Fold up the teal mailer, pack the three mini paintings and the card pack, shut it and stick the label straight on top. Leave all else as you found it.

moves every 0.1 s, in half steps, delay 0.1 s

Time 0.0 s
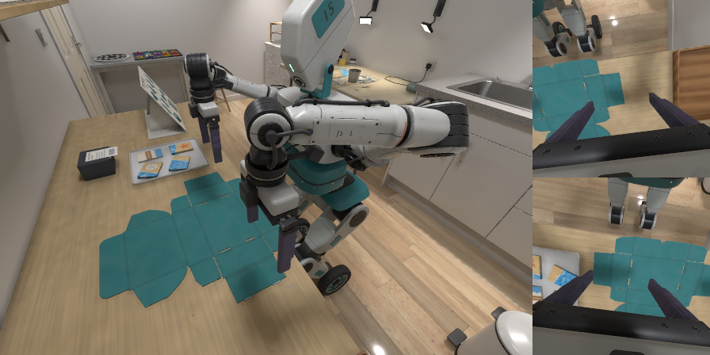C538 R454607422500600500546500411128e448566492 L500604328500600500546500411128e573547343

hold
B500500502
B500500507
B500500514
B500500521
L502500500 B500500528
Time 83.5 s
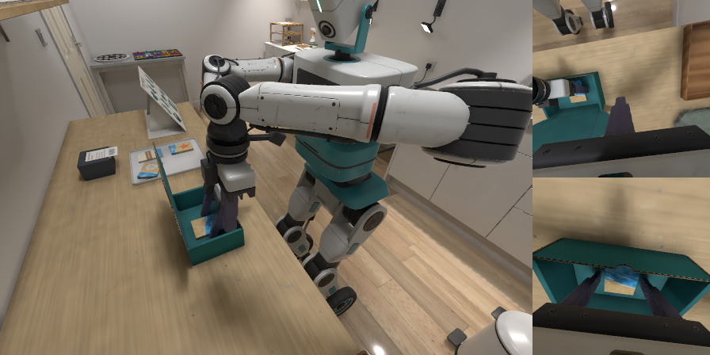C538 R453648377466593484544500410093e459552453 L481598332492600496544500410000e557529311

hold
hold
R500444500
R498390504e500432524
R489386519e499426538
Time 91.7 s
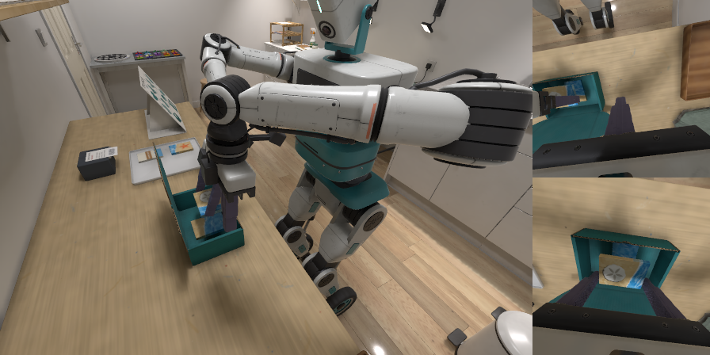C538 R454624377467593484544501410101e460538457 L481598332492600496544500410000e557529311

hold
hold
hold
R498532500
R498566500e497528488
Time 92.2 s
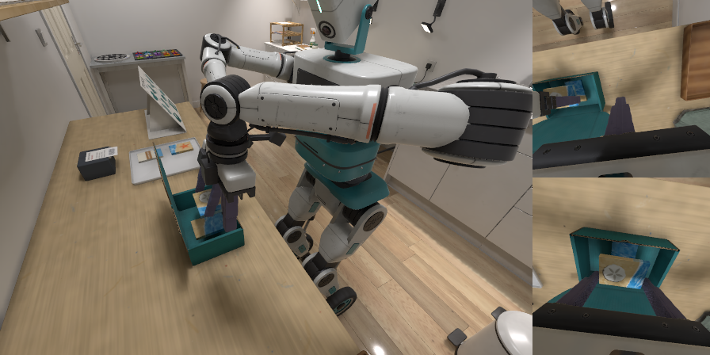C538 R453624377466593483544500410101e459538458 L481598332492600496544500410000e557529311

R498580500
R500574500
R502554500
R500534500
R500518500
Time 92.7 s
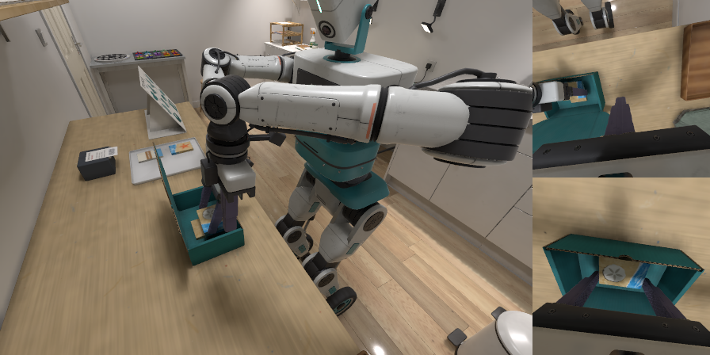C538 R453642377466593483544500410101e459547454 L481598332492600496544500410000e557529311

R500512500500500500518
R500506500
hold
hold
hold
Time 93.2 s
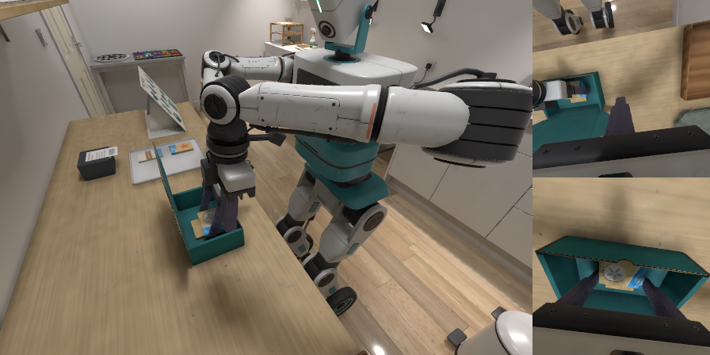C538 R453645377466593484544500410113e459549453 L481598332492600496544500410000e557529311

hold
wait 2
R500448500
R498402504
R492400523500506500500
R480426546500516500500
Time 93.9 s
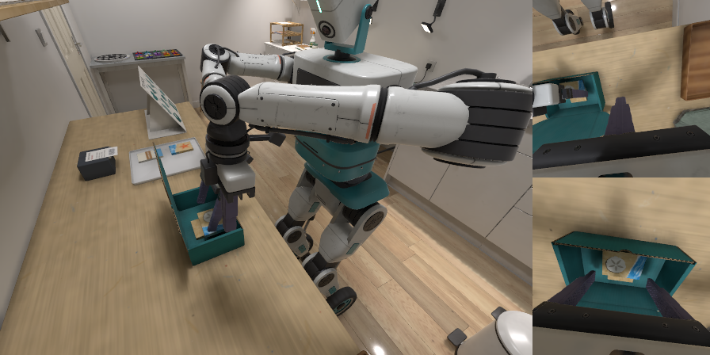C538 R453634377466593483544500410119e459543456 L481598332492600496544500410000e557529311

R464460573500528500500
R452486598500538500500e487478567
R447498611500542500500e488484575
R447500615502542500500e490492577
R449502614502542498500e494496577
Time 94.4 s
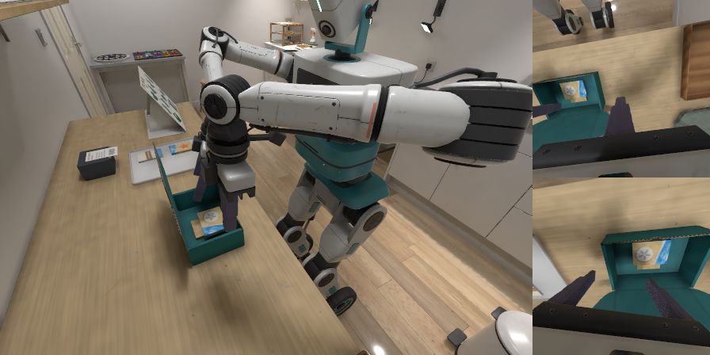C538 R443623399463592492518499402119e456534473 L481598332492600496544500410000e557529311

R449500612502542498500
R449500612502542500500
R449500612502544500500
R449500612500542500500
R447502613500542500500e512504569
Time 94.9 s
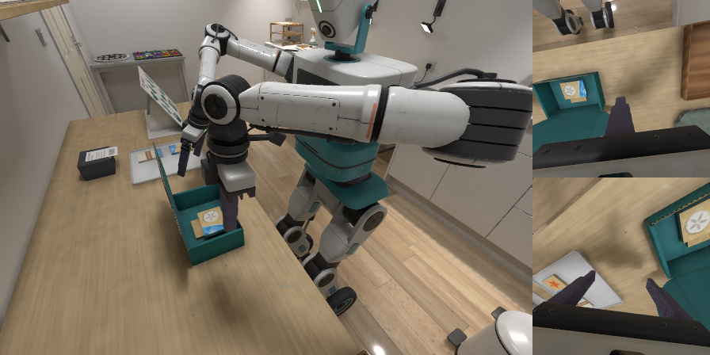C538 R428623430464593508478499402119e455535495 L481598332492600496544500410000e557529311

R449502612502542500500
R449500610502542502500
R449500610502540502500e513530559
R447500611502540500500e515532557
R449500612502542500500e516522547
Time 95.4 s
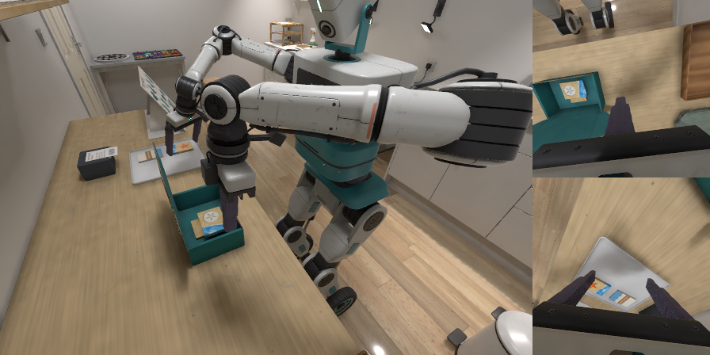C538 R414624460469593521442499419119e459539514 L481598332492600496544500410000e557529311

R450502608500542500500e515514537
R452512604500540500500
R456522598502536502500e504532520
R464536577502528502500
R474544552500518502500
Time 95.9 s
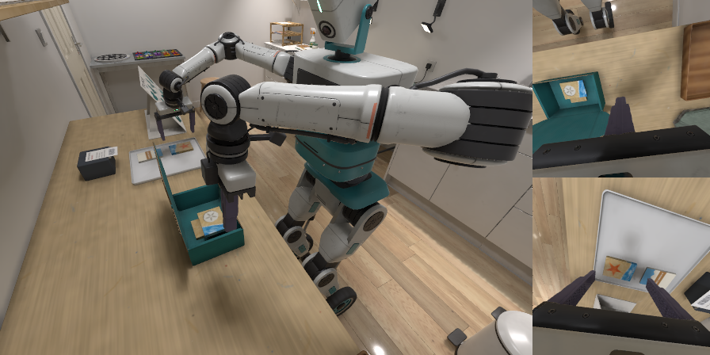C538 R401626490480593531416500446119e462545523 L481598332492600496544500410000e557529311

R486528525500510502500
R496508506
hold
hold
R498534498
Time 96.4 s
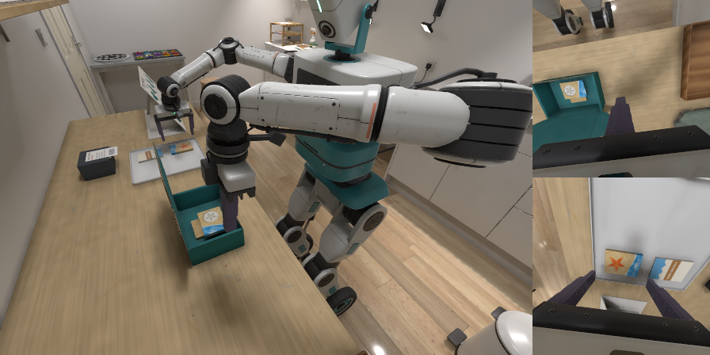C538 R397632497483593533411500454119e462549524 L481598332492600496544500410000e557529311

R498564498500502500500
R500564498
R500548498500500500500
R500532500
R500522500
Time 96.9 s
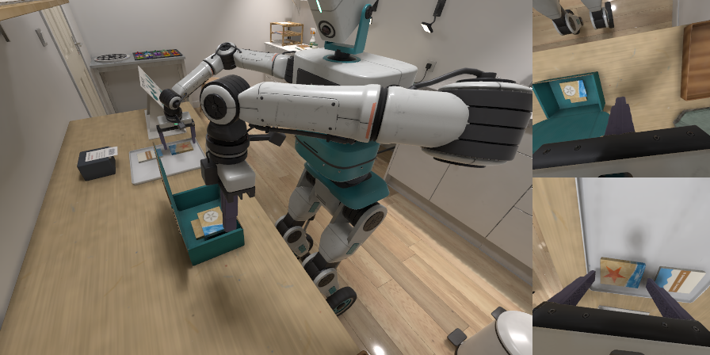C538 R397645496483593533411500455119e460553521 L481598332492600496544500410000e557529311

R500512500
hold
R500500500
hold
R500500500500500500472
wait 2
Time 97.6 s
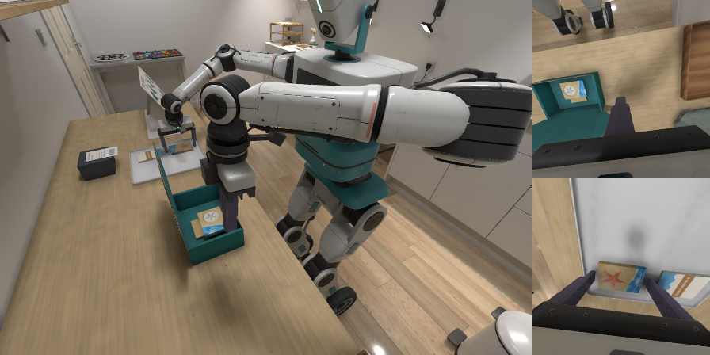C538 R397648496483593533411500455119e459555520 L481598332492600496544500410000e557529311

hold
hold
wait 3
R500450498
R504404494500498500500
R516402473500490500500
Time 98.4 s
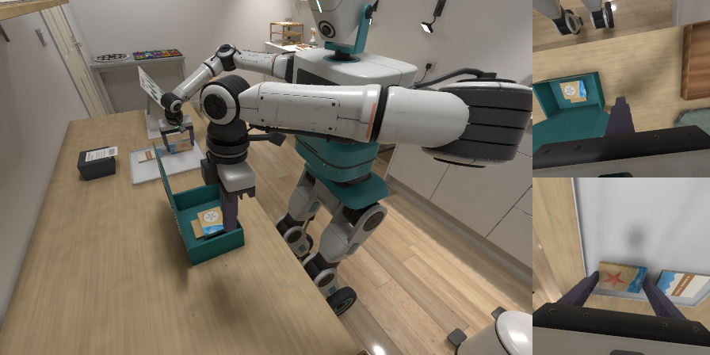C538 R397644496483593533411500455101e460553521 L481598332492600496544500410000e557529311

R530430447502480498500e508466505
R542460422502470498500e499472490
R552478402500462500500
R558486393500460500500
R558488393500458498500
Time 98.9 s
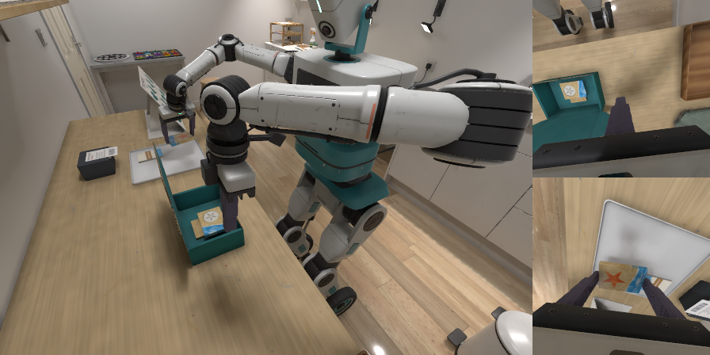C538 R406627480476593529423499436101e461545522 L481598332492600496544500410000e557529311

R558488393500458498500
R560488393500460498500e484480453
R560488393500460498500e484478447
R558486393498458500500e485482443
R560488391498458500500e487482439
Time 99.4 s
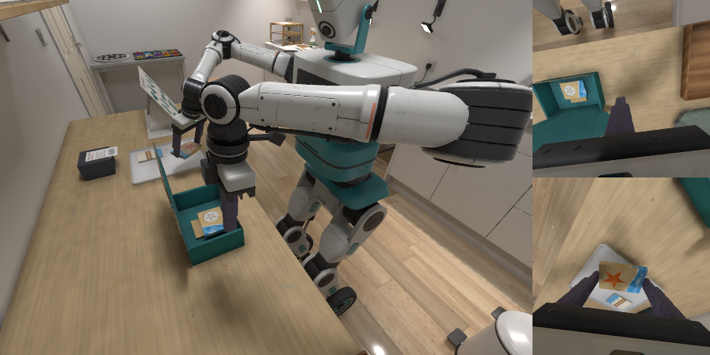C538 R422623451467593518453500412101e457541510 L481598332492600496544500410000e557529311

R560488391500458498500
R558486391500458498500
R558488393498458500500
R560488391498458500500
R560486391500458500500
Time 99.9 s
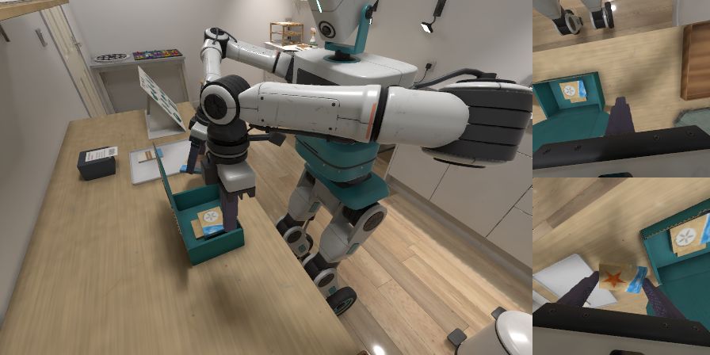C538 R438620421462593503492500400101e454537490 L481598332492600496544500410000e557529311

R560486391500458500500e508490421
R558488391498458498500e512490425
R544500394498460498500
R524516400498466500500
R501530416498474500500
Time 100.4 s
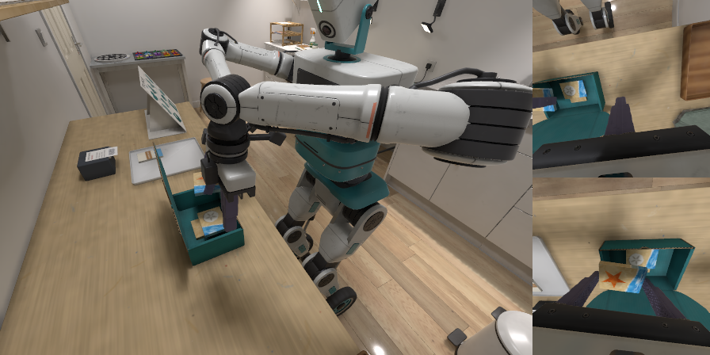C538 R454617391465593489531500405101e457536468 L481598332492600496544500410000e557529311

R487534437498482500500
R487524469498490500500
R493508493
hold
hold
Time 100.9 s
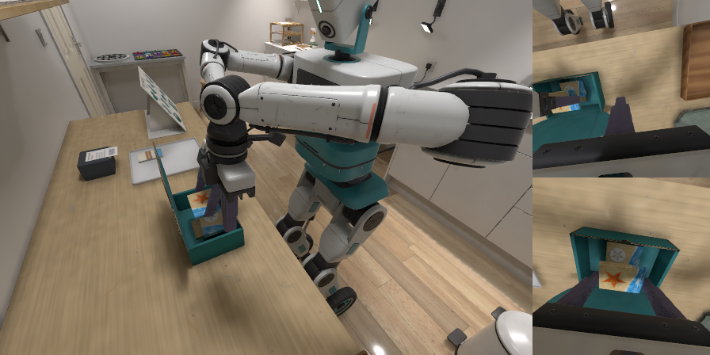C538 R453623377467593483545500411101e458541459 L481598332492600496544500410000e557529311

R498528500
R498556498
R500566498
R500562498
R500548500
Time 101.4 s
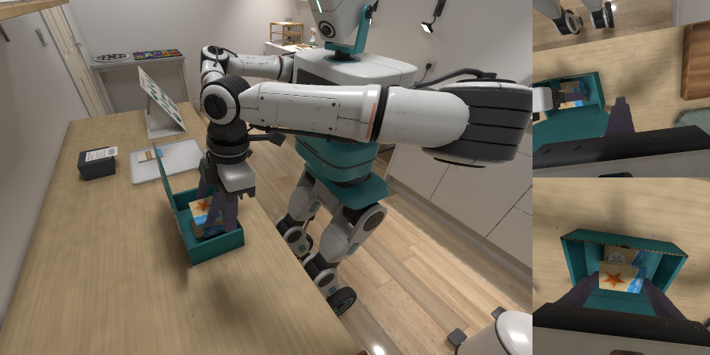C538 R453633377467593483545500410101e458547457 L481598332492600496544500410000e557529311

R500530500
R500518502
R500512500500500500518
R500506500
hold
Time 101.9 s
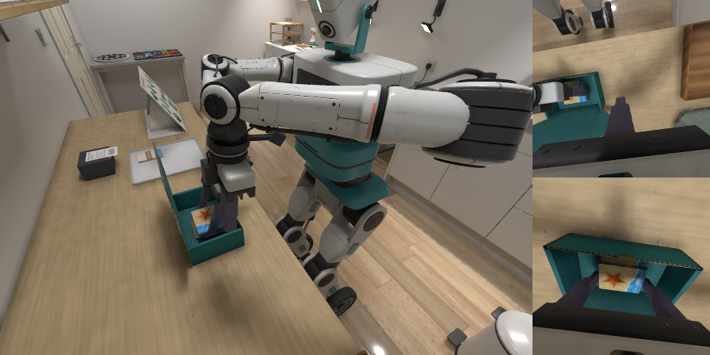C538 R453641377467593483544500410101e458551456 L481598332492600496544500410000e557529311

hold
hold
hold
R500448502
R497402508498504500500
R485408533492520497497
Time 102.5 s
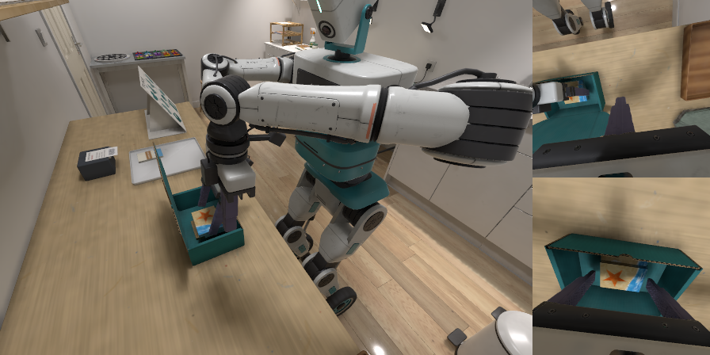C538 R453637377467593483545500410119e457549457 L481598332492600496544500410000e557529311

R473440562485540491500
R459466590479558488500
R452484606477570486500e484492608
R449492612475574486496
R449494612475574486493
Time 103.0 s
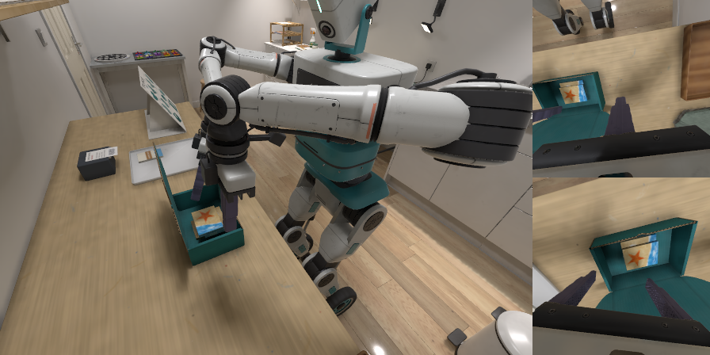C538 R444622395467593482504482402116e453541479 L481598332492600496544500410000e557529311

R449494612475574486500
R447494613475574486500
R444496609475574486500
R438500603475572486495e534516596
R425508592475572486500
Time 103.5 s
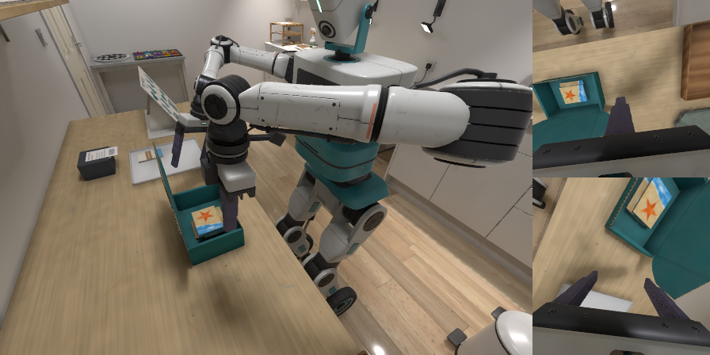C538 R430620426467593482437464431109e457546512 L481598332492600496544500410000e557529311

R412514583475574486497
R408518578475574486500
R406520578475572488500
R404520576475572488500
R404520576475574488495e502510506
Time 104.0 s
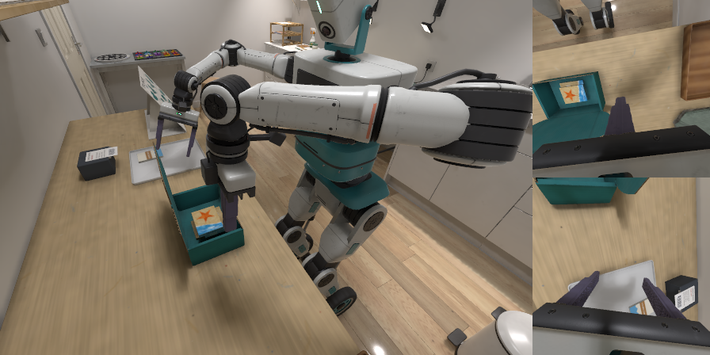C538 R406624449467593482406466498101e464552527 L481598332492600496544500410000e557529311

R404520576475574488500e498508498
R404520576475572488497e493512491
R404520576473572488500e486516481
R408518574475572488500e482514469
R421516560479562492500
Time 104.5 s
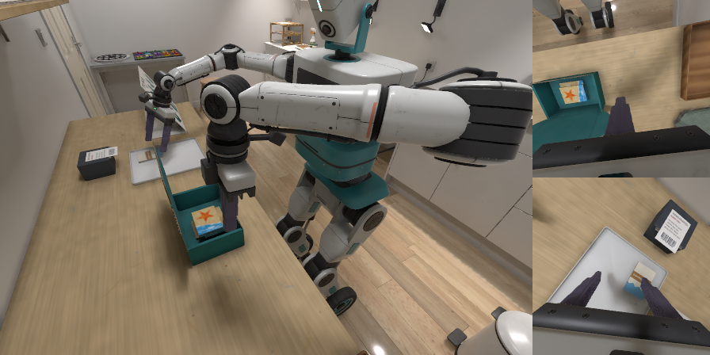C538 R380630471468593482426487566093e462556526 L481598332492600496544500410000e557529311

R439512545485546493500
R466506525492524497500
hold
hold
R500500498502500502500
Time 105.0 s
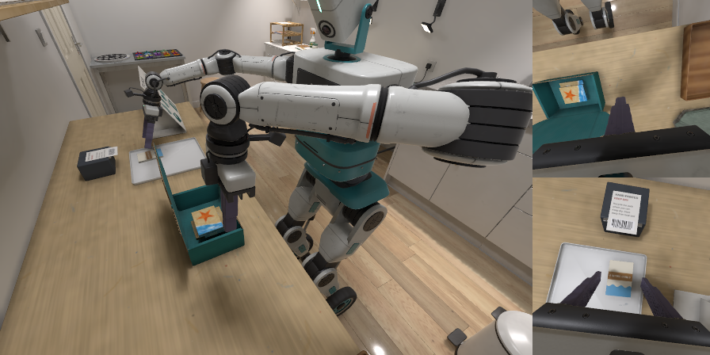C538 R367632481467593482454501589093e458559519 L481598332492600496544500410000e557529311

R500500500
hold
R500504500
R500532496500496500500
R500562494500492500500
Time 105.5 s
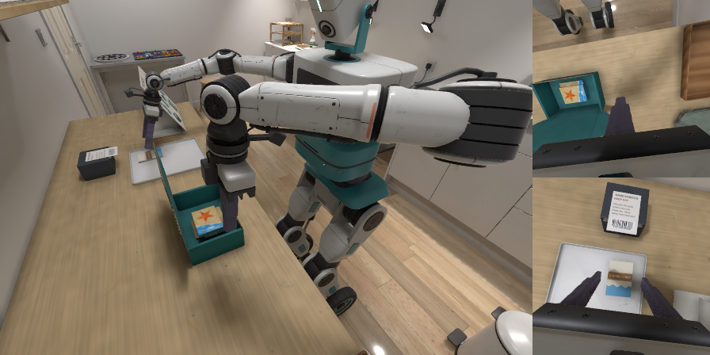C538 R367633481467593483454500589093e459559519 L481598332492600496544500410000e557529311

R500564498
R500548500
R500532500
R500522500
R500512500
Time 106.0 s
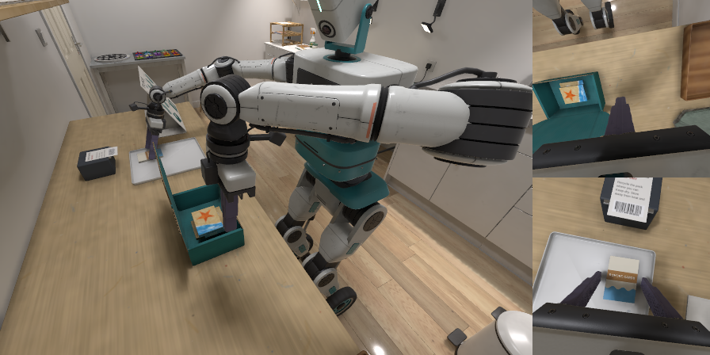C538 R367646480467593482451500587093e458565516 L481598332492600496544500410000e557529311

hold
hold
hold
R500500500500500500470
hold
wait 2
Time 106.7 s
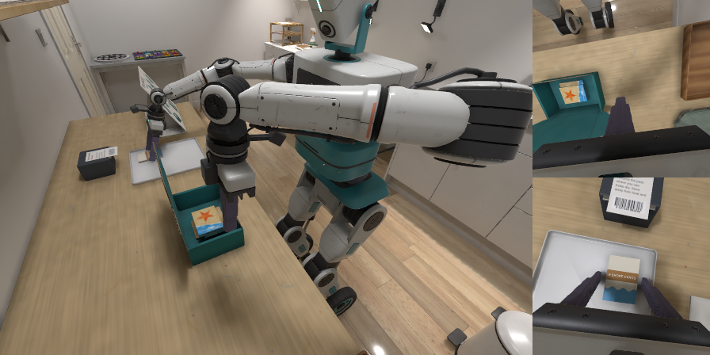C538 R367648480467593482451500587093e458566516 L481598332492600496544500410000e557529311

hold
hold
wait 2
R500448500
R506400496
R528400478
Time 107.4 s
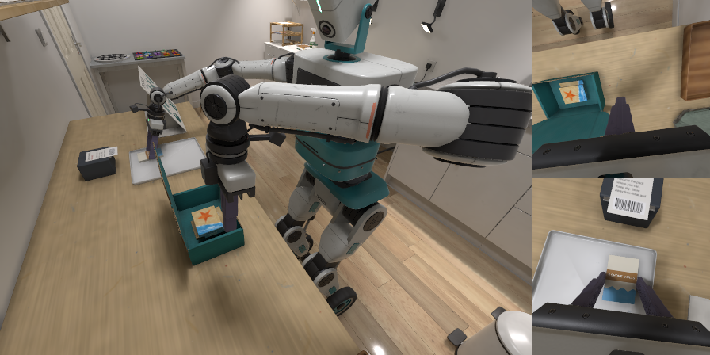C538 R366644480467593482451500587072e458564517 L481598332492600496544500410000e557529311

R551432456
R571462434e518468531
R586478421500502498500
R594486416
R594486414
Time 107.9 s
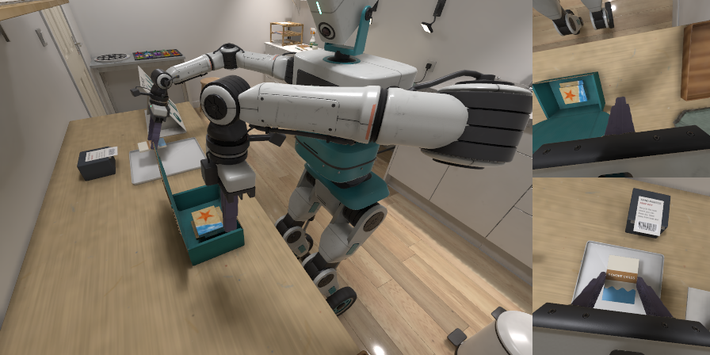C538 R382627467467593482452499588072e462554525 L481598332492600496544500410000e557530311

R594488414498500498500
R594486414
R594486414500502498500
R594486416e481482463
R594486416e478480454
